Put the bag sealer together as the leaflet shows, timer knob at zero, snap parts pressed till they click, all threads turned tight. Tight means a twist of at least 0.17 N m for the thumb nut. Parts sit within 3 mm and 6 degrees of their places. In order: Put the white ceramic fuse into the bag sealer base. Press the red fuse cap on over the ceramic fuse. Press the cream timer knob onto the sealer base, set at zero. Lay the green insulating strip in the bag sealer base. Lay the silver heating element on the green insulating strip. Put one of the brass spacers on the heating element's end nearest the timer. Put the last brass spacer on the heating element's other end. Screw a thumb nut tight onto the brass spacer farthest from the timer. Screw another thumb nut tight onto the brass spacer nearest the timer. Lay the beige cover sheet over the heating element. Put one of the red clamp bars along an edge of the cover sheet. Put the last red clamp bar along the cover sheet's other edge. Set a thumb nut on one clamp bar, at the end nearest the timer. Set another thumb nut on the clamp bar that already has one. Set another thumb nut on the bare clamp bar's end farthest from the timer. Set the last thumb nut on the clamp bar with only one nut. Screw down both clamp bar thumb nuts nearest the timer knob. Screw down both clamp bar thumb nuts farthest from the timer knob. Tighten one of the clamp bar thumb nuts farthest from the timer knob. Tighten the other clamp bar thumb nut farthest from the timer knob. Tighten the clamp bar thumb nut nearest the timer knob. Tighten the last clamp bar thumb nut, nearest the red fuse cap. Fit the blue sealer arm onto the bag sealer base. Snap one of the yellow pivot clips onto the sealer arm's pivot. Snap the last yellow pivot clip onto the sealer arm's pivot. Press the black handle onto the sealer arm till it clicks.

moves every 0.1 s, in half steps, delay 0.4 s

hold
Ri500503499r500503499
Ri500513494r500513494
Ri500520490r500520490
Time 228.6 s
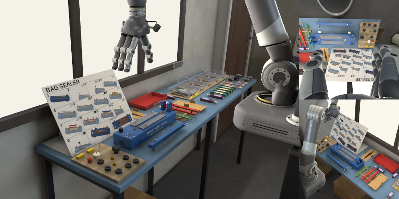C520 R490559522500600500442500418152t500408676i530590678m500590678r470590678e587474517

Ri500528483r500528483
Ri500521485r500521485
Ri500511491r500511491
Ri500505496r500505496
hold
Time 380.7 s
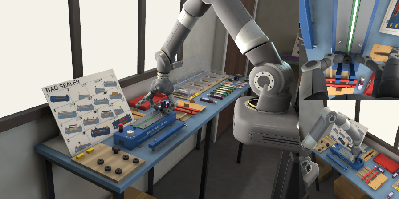C520 R518634580496600502411496546026t500473658i530622659m500523660r470624657e563490532

R482500521
R472500489
R476500466
R494500464
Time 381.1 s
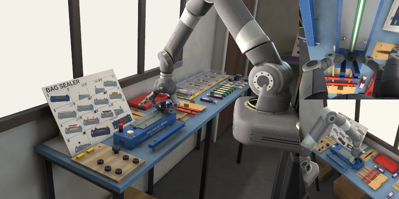C520 R522634583496600502411496546028t500475658i530622659m500526661r470624657e565489532

R516500480
R530500510
R524500534
R505500537
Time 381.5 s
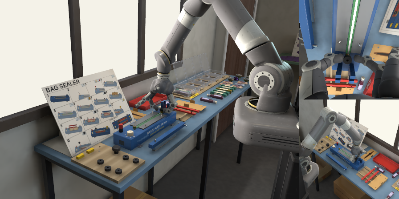C520 R518634580496600502411496546026t500473658i530622659m500523660r470624657e563490532

R482500521m500496499
R472500489
R476500466
R494500464
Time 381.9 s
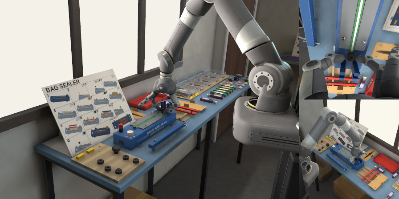C520 R522634583496600502411496546027t500475658i530622659m500525661r470624657e565489532

R515500479m500501500
R530500510
R528500532
R520500528m500497499
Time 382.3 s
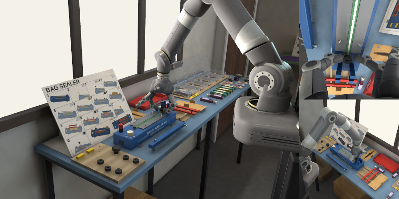C520 R518634579496600502411496546025t500474658i530622659m500522660r470624657e563489531

R509500511m500495499
R503500501
Rm500495498
R500500500m500495498
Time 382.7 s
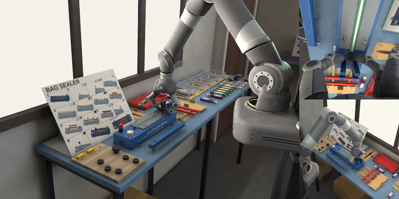C520 R523634583496600502411496546029t500475658i530622659m500527661r470624657e565489532

R487500506m500495498
R472500508m500495498
R469500489m500498499
R477500467m500501501
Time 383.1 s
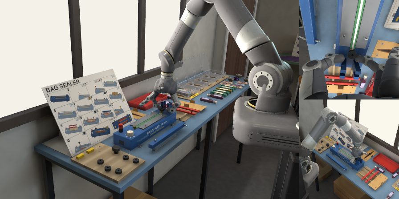C520 R523634583496600502411496546027t500475658i530622659m500525661r470624657e565489533

R495498463m500502501
R515500479m500502501
R530500510
R524500534
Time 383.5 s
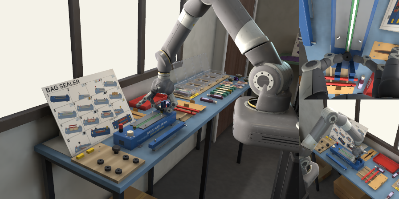C520 R519634583497600501411496546024t500473658i530622659m500521659r470624657e563491533

R505500537
R482502521
R472500489
R476498466
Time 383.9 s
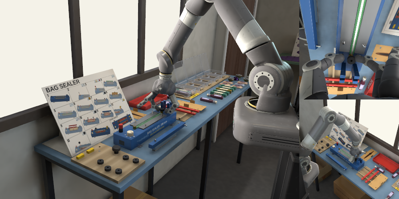C520 R521634581496600502411496546028t500475658i530622659m500526661r470624657e564489531

R494498464
R516500480
R530500510
R526500533
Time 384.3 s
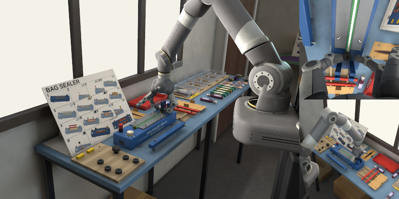C520 R519634582497600501411496546027t500473658i530622659m500523660r470624657e563491533

R504502536
R482502521m500496498
R472500489m500498499
R476498466
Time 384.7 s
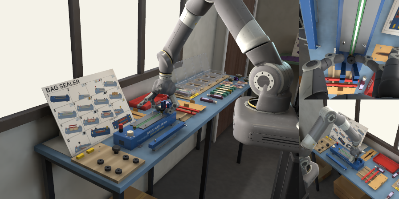C520 R521634581496600502411496546028t500475658i530622659m500527661r470624657e564489531

R494498464
R516500480
R530500510
R524500534
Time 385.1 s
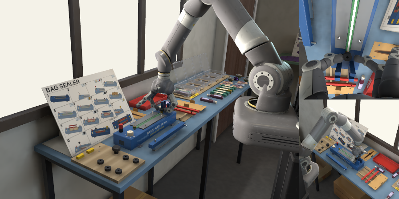C520 R519635582497600501411496546027t500473658i530622659m500523660r470624657e563491533

R505500537
R482500521
R472500489
R476500466
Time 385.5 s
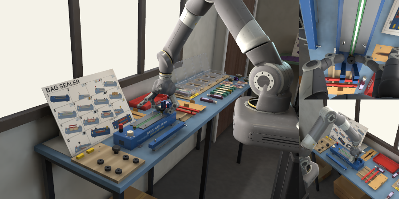C520 R522634582496600502411496546028t500475658i530622659m500526661r470624657e565489532

R494500464
R515500479
R530500510
R526500533
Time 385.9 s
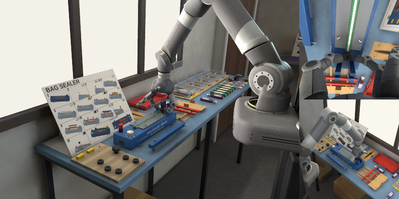C520 R519634582497600501411496546027t500473658i530622659m500523660r470624657e563491533

R505500537
R483500522
R472500489
R476500466
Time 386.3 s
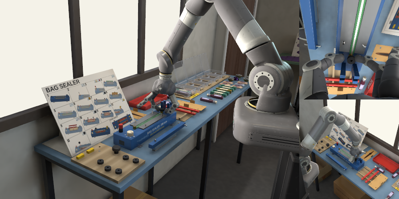C520 R521634580496600502411496546028t500475658i530622659m500527661r470624657e564489531

R494498464
R515498479
R530500510
R526500533
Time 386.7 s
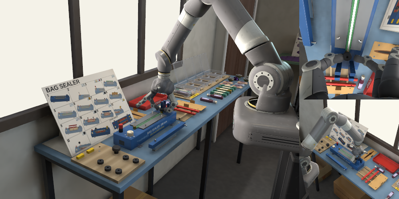C520 R519635581497600502411496546027t500473658i530622659m500523660r470624657e563490532

R505502535
R482502521
R470500490
R475500468
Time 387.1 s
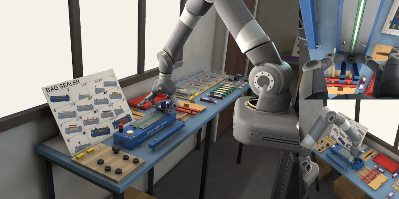C520 R521634581496600502411496546028t500475658i530622659m500527661r470624657e565489531

R490498473
R506498491
R514500508
R511500510500496500500
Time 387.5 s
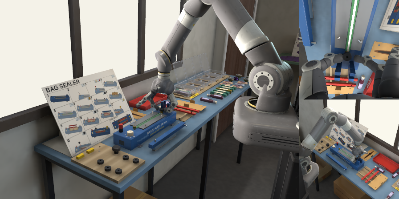C520 R519635582497600501411496546027t500473658i530622659m500523660r470624657e563491533

R503500505500470500500
R500500500500446500500t500504500i500502498m500496500
R501500502500460500500m500495500
Rt500504500
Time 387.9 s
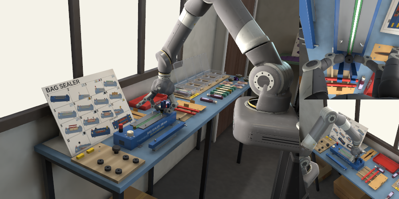C520 R520634581496600502411496546025t500475658i530622659m500523660r470624657e564489532

Rt500502499m500495498
Rt500509495i500500499m500484491r500495505
Rt500515491i500496503m500474484r500493506
Rt500517490i500493505m500472482r500493506
